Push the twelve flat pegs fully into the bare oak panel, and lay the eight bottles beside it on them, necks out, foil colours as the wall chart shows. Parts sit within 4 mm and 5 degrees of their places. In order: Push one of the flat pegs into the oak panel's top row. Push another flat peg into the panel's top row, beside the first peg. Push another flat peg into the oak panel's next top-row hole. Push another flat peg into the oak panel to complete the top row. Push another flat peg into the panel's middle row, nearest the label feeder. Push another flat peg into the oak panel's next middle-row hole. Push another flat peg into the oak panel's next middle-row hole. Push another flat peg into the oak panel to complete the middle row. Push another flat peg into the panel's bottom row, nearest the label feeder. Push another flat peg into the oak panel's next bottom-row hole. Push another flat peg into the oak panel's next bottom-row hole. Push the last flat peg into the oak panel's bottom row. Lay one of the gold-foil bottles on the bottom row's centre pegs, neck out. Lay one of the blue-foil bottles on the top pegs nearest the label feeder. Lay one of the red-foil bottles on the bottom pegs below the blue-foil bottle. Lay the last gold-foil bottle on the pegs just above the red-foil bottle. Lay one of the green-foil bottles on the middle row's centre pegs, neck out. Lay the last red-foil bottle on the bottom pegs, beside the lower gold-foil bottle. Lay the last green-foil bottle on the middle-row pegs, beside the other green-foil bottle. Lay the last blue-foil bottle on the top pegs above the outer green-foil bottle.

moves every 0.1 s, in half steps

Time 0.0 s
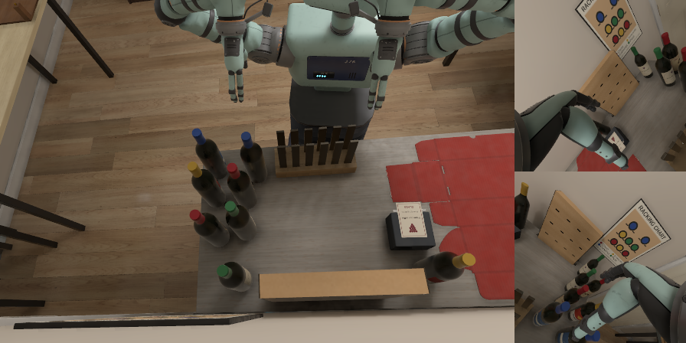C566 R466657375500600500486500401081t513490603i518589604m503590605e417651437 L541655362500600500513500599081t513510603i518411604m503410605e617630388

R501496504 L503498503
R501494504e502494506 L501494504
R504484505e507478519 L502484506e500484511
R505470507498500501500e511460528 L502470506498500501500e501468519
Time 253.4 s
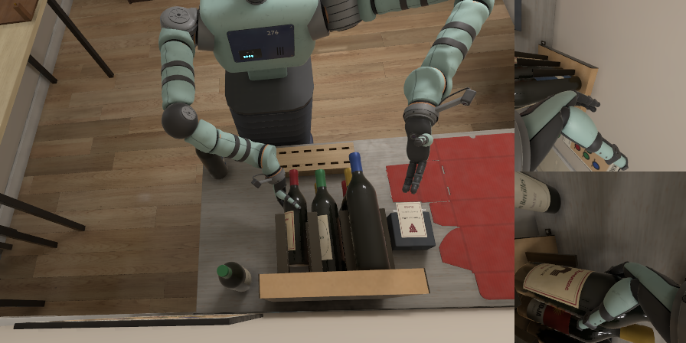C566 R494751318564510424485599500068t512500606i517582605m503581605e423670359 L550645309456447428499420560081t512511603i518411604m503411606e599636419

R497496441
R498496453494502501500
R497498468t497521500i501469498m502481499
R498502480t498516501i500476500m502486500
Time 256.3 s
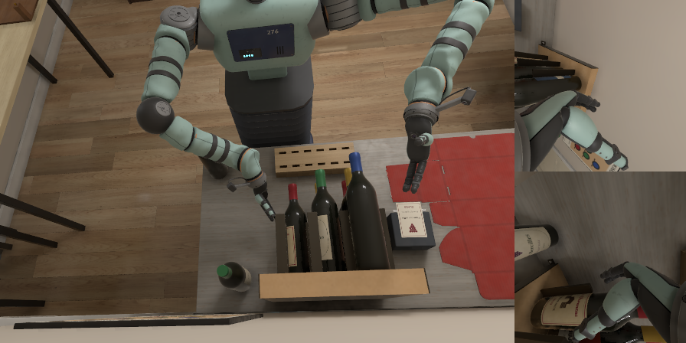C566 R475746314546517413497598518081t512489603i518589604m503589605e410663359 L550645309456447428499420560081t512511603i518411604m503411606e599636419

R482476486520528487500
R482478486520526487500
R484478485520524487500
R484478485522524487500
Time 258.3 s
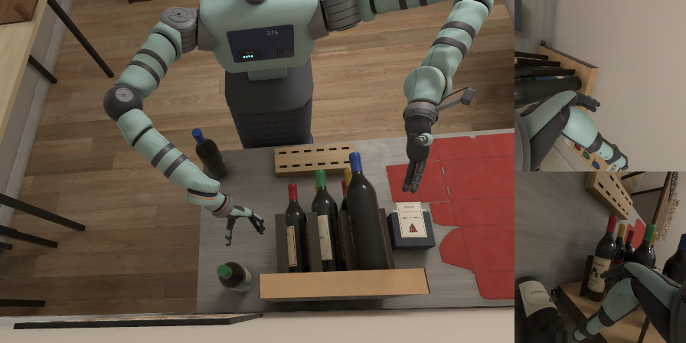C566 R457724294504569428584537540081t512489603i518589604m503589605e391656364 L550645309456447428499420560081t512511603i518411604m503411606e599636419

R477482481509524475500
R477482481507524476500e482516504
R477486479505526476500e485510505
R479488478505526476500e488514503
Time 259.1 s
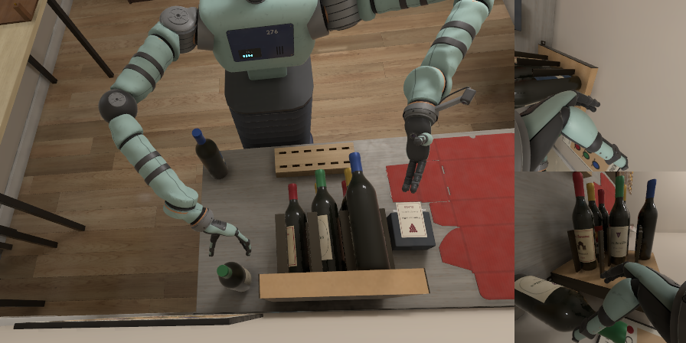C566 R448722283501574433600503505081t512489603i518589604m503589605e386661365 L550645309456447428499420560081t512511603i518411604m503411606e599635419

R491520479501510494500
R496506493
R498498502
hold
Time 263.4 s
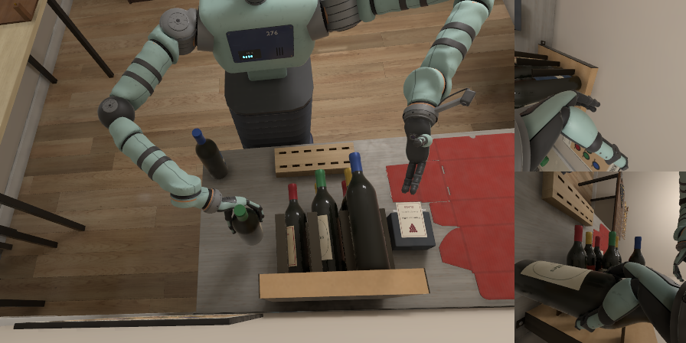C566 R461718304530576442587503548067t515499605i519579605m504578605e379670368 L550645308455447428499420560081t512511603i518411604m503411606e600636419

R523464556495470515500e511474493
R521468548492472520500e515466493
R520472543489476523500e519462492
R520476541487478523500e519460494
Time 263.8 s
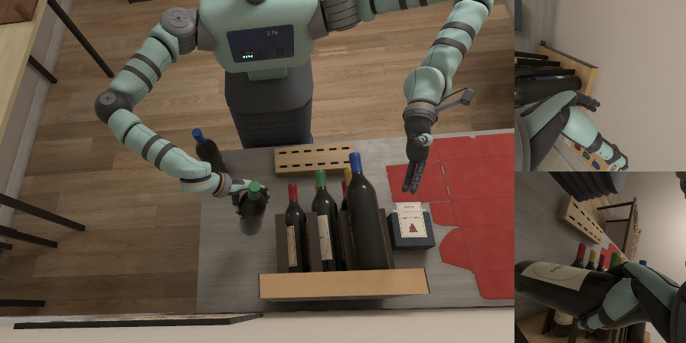C566 R466714313529576442574520564067t514499605i519579605m504578605e381663368 L550645309456447428499420560081t512511603i518411604m503411606e600636419

R518474541487478523500e520456496
R518474543485478524500e521460495
R518476543483478524500e523462495
R516478542483478522500e524464497
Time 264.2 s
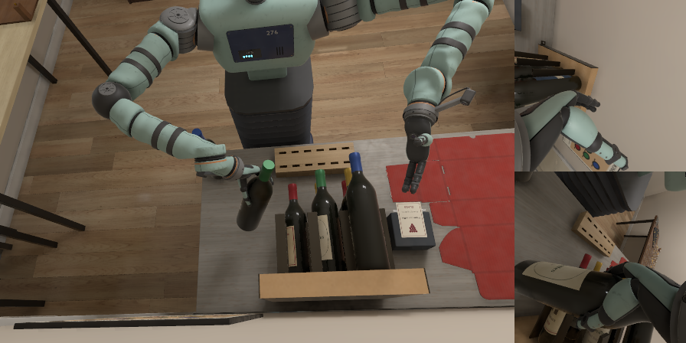C566 R470710322526574438558540571067t514500605i519580605m504578605e385654367 L550645309456447428499420560081t512511603i518411604m503411606e600636419

R516478542482478520500e524460499
R518480541480478521500
R518480541478478521500
R518482543478478521500t496528499m501486499
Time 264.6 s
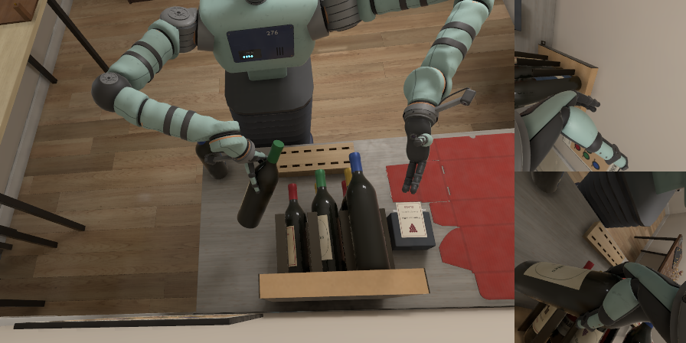C566 R474708330526568431538558572067t514500605i518580605m503579605e390646367 L550645309456447428499420560081t512511603i518411604m503411606e600636419

R520482543478480519500
R520484541477480517500
R519486539475478518500
R519486539475478516500
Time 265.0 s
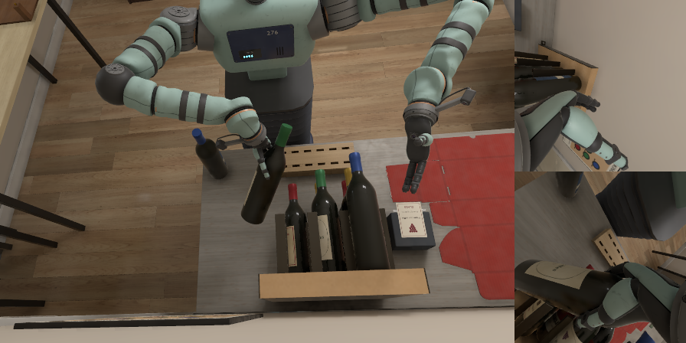C566 R479706337530559425518574565067t514501605i518581605m504579606e396640367 L550645309456447428499420560081t512511603i518411604m503411606e600636419

R521488538474478514500t494526498i499474499m501484498
R521490536473478514500
R521492536472480512500e542474503
R523492536472480511500
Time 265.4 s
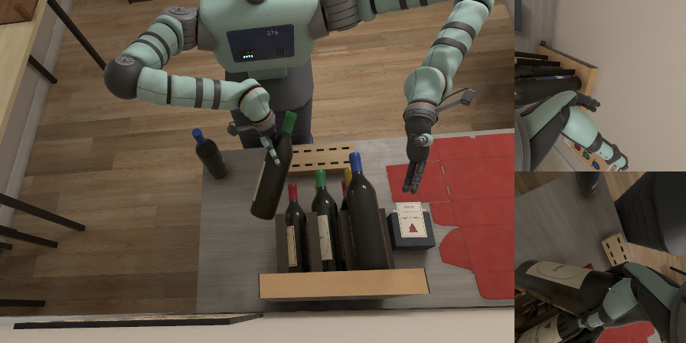C566 R485705344538547420502586551067t514502605i518582605m503580605e403635367 L550645309456447428499420560081t512511603i518411604m503411606e599636419

R522496534472478511500
R524500532471478509500
R523504528469478507500
R522508524469478507500t493525498i500472500
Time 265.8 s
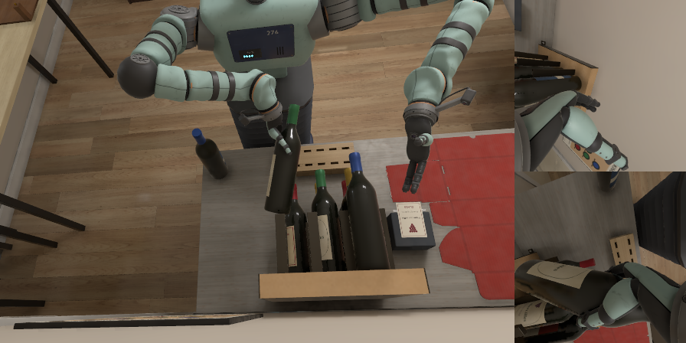C566 R491707350550532419490594532067t514502605i517582605m503580605e412634366 L550645309456447428499420560081t512511603i518411604m503411606e599636419

R517514523468478505500
R516522523468480503500
R507532521468482503500
R498540519470484503500
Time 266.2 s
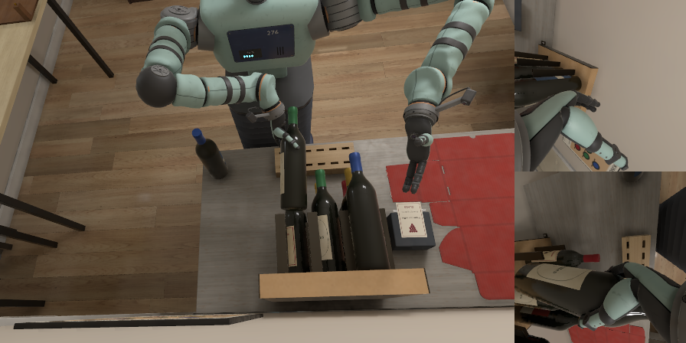C566 R495714354561517422484598509067t512502605i518582605m503581605e420641364 L550645309456447428499420560081t512511603i518411604m503411606e599636419

R489544517478488501500
R482538512484494500500
R485520507
R493502506
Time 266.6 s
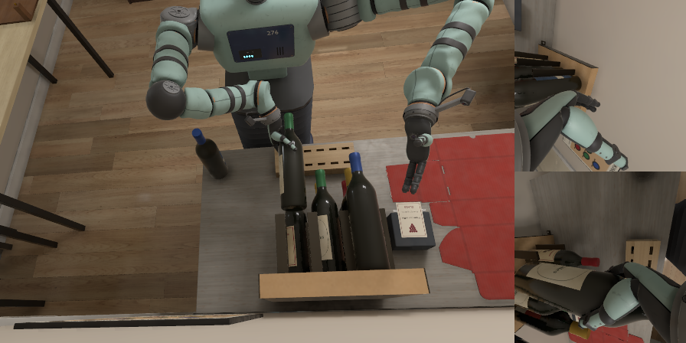C566 R493721355564510424484599500067t511502605i518582605m503581605e422650361 L550645308455447428499420560081t512511603i518411604m503411606e599636419

hold
hold
R501496477494498499500
R503502448492496500500
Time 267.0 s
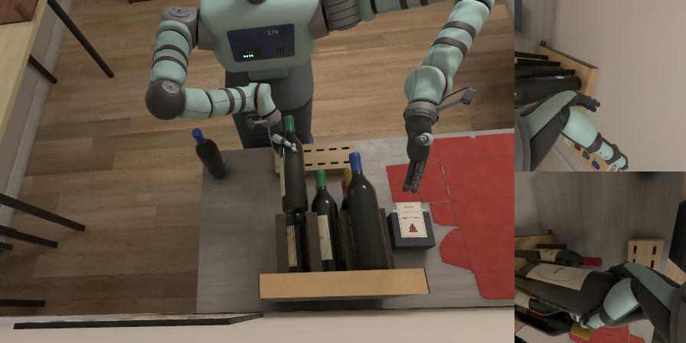C566 R494722352565510424485599500067t511502605i518582605m503581605e421650361 L550645309456447428499420560081t512511603i518411604m503411606e599636419

R501502432
R500500426494498499500
R499498424
R497496425494500501500t498524499
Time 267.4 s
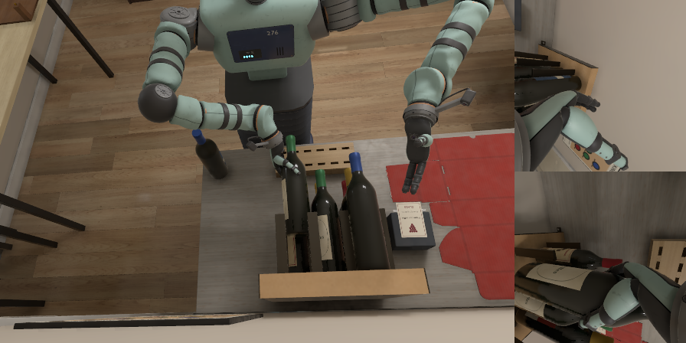C566 R495724335566509425485599498067t511502605i518582605m503581605e416651361 L550645308456447428499420560081t512511603i518411604m503411606e599636419

R497496425
R499496424
R498496429
R497496433494500499500
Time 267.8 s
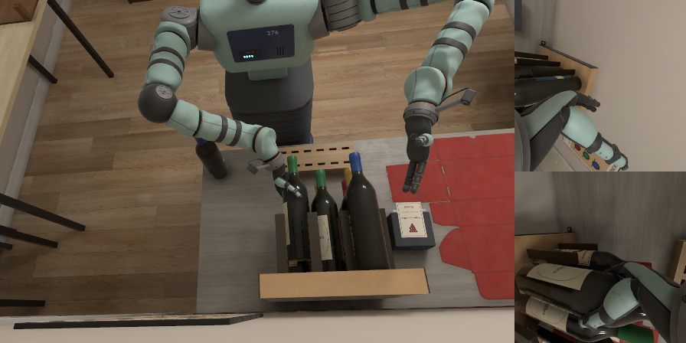C566 R495725318566509425484599498067t512502605i518582605m503581605e416652360 L550645309456447428499420560081t512511603i518411604m503411606e599636419

R497496443
R496496456
R497498470
R498502480494500501500t498518500i500478501m502487500
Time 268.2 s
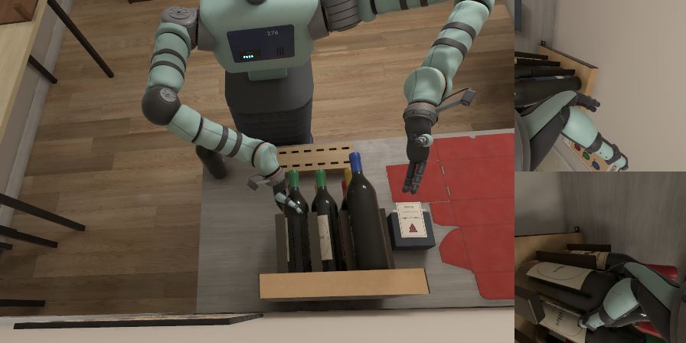C566 R495726309566508425484599497067t512502605i518582605m503580605e417653360 L550645308456447428499420560081t512511603i518411604m503411606e599636419

R498506492492500500500t499506500i500493501m501496500
R500506498t499500500i500501500m500501500
R501504496t499500500i500502500m500502500
Rt499499500i500502500m500502500
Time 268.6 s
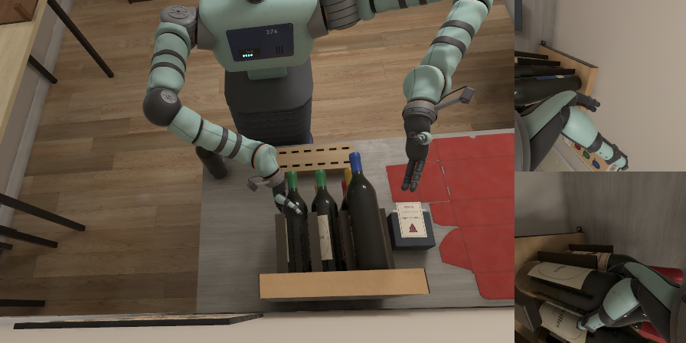C566 R495727308566506425485599494072t512499605i518585604m503582605e417656360 L550645309455447428499420560081t512511603i518411604m503411606e599636419

Rt499499500i500502500m500502500
R498502502t500496500i500501501m500505500
R495502505502498502500t500492499i500502500m500507500
R492500508504496501500t500492498i500503499
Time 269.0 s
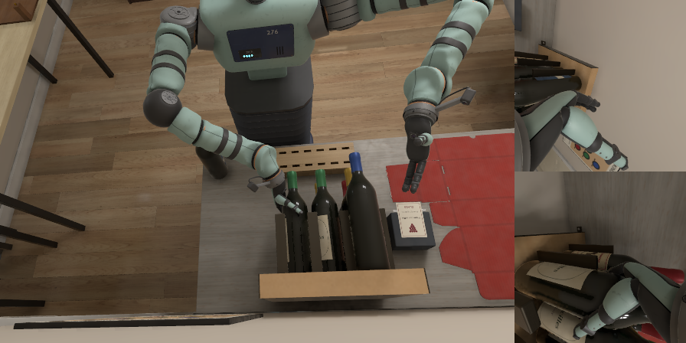C566 R495728308567507426484599495081t512489603i518590604m503588605e417656360 L550645309456447428499420560081t512511603i518411604m503411606e599636419

R492500508504496499500t501495498
R492498508504498499500
hold
Rt500501501
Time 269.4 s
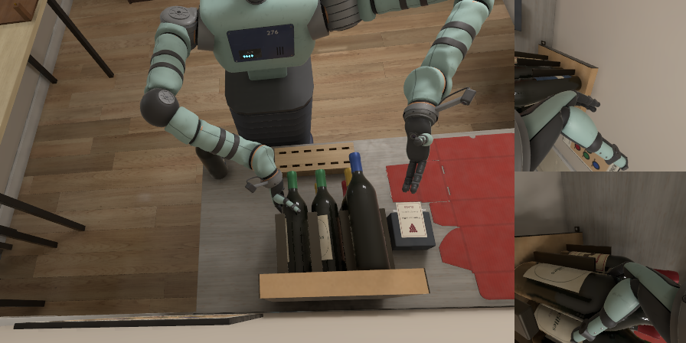C566 R494728309568508427485599497081t513487602i518588605m503590605e416655360 L550645309456447428499420560081t512511603i518411604m503411606e599636419

Rt500502501
Rt500503501
Ri500504499
R497498503500498500500
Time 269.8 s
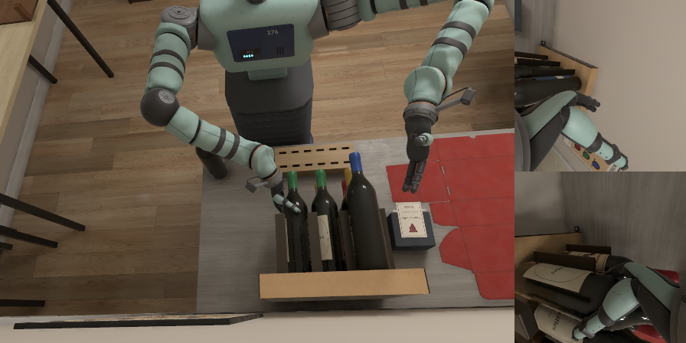C566 R494728309568508427484599497081t513490603i518590604m503590605e416655360 L550645309456447428499420560081t512511603i518411604m503411606e599636419

R490496510i500502499
R470492531i500499500
R453494554
R448504571
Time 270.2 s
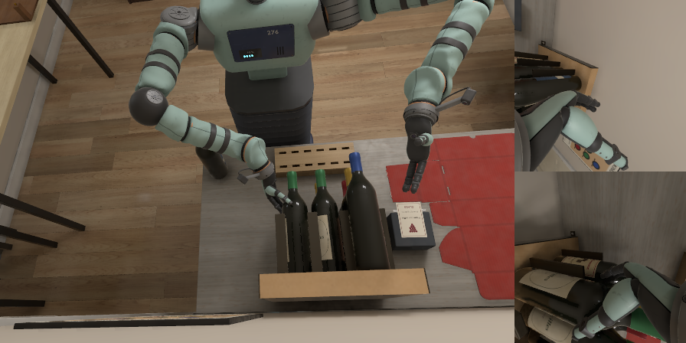C566 R487728317568508427484599497081t513490603i518589604m503590605e409654360 L550645309455447428499420560081t512511603i518411604m503411606e599636419

R456514584500502500500
R473528590502508498500
R489534587501514496500
R496528571503524493500
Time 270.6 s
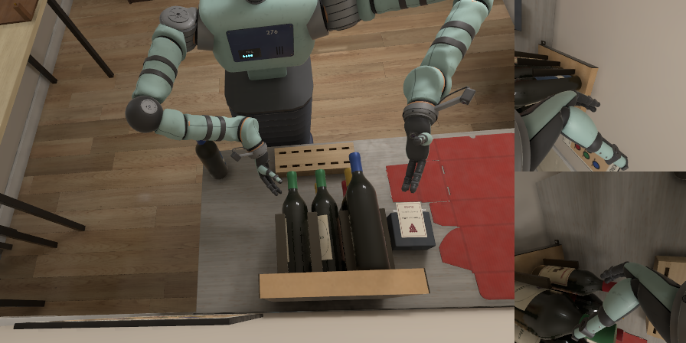C566 R482734336562508422486599499081t513490603i518589604m503590605e403662360 L550645309455447428499420560081t512511603i518411604m503411606e599636419

R498520554503532493500
R500514543503534493500
R498510537504534491500
R495508534505536493500
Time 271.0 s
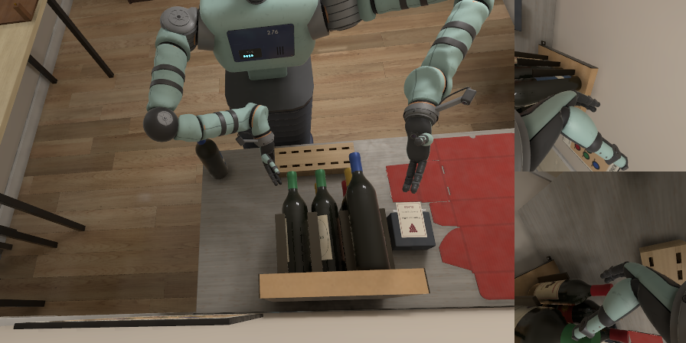C566 R481738344540507409493600505081t513490603i518589604m503590605e409674359 L550645309456447428499420560081t512511603i518411604m503411606e599636419

R497506531505536495500
R499504531507534494500
R497504531507534494500
R495502532507536494500
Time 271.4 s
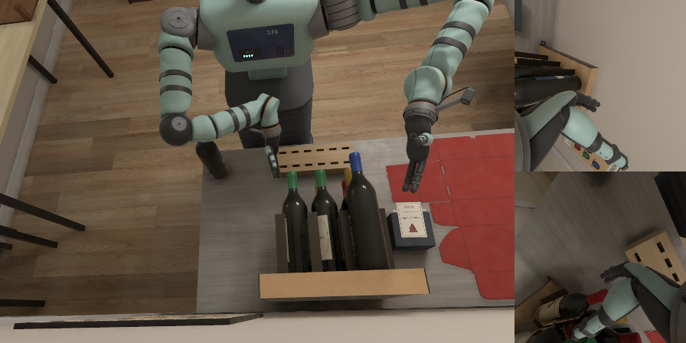C566 R480739350515512402499599511081t513490603i518589604m503590605e416682360 L550645309456447428499420560081t512511603i518411604m503411606e599636419

R495500530507536496500
R493498530510534498500
R491494531510534498500
R486490530512534497500
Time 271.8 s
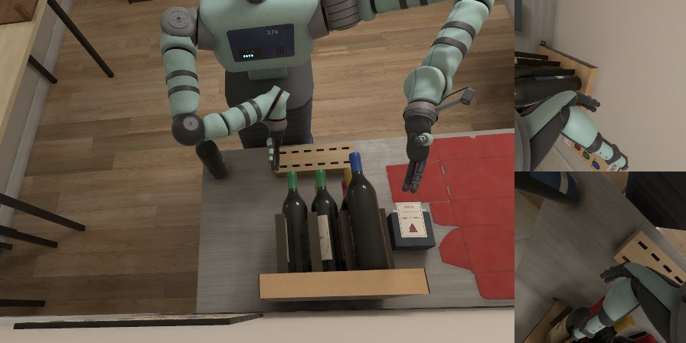C566 R477739357489519402504598518081t513490603i518589604m503590605e424685361 L550645309456447428499420560081t512511603i518411604m503411606e599636419

R484484528514534497500
R481478525514532499500
R478472521516532498500
R475466516518532498500
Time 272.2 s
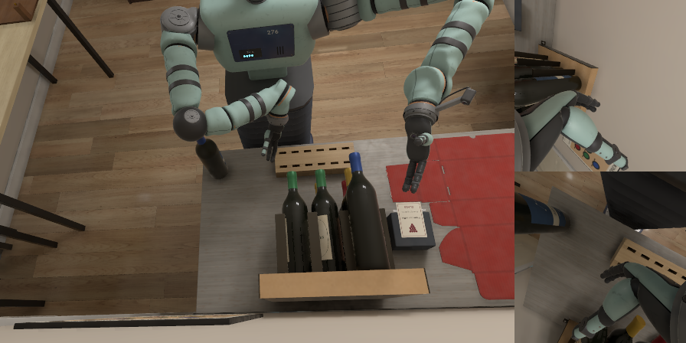C566 R472735362466530411512595528081t513490603i518589604m503590605e428677360 L550645309456447428499420560081t512511603i518411604m503411606e599636419

R472462512520530499500
R469458509522528499500
R466452506526528496500
R464448502527524494500e446468498
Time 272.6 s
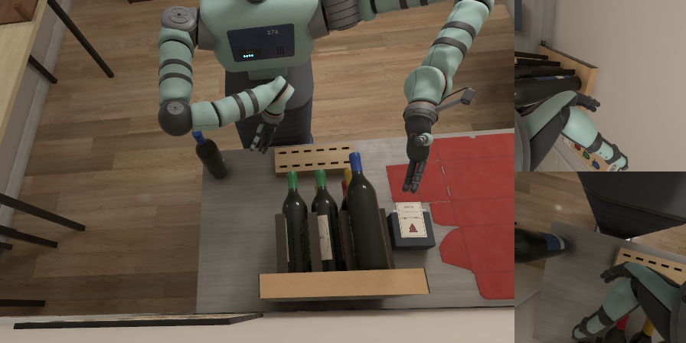C566 R465726364450546426521589541081t513490603i518589604m503590605e422667359 L550645309456447428499420560081t512511603i518411604m503411606e599636419

R459444499529520493500e430474499
R452444498530516489500
R450444497529510485500
R446446496529504481500
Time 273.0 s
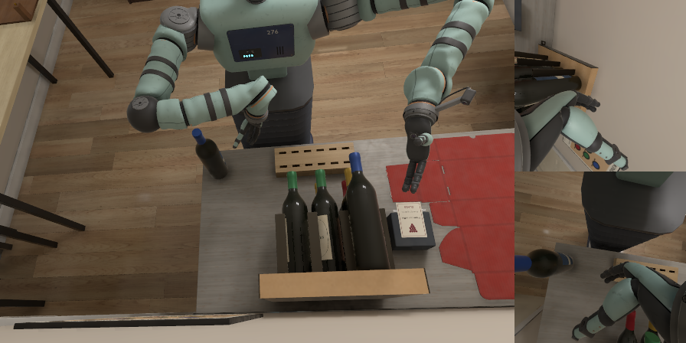C566 R456715364449566444533575558081t513490603i518589604m503590605e404662360 L550645309455447428499420560081t512511603i518411604m503411606e599636419

R444450498526500478500
R445458500521498475500
R447468502518496471500
R448476504515494468500e406532548
